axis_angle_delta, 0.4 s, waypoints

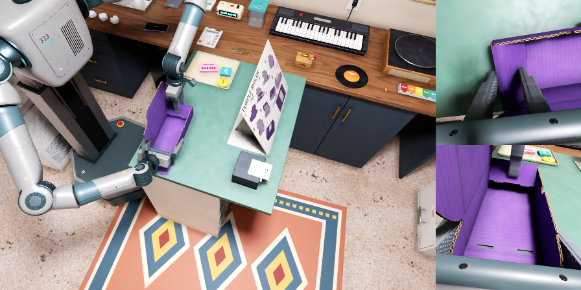R 511 -15 23, -14 90 -41, 99 16 0, 120. L 486 141 53, 1 -4 -100, 16 -99 5, 37. Base. Camera 982 -525 1101, -21 46 -86, 91 42 1

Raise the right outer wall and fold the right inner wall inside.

right position: 0.0 0.1 0.0; rotation: 0.42 0.79 -0.44 0.1; gripper: 11.4
left position: -0.1 0.5 -3.1; rotation: 0.98 0.20 -0.01 8.1; gripper: 3.6
base: 0.0 0.0 0.0
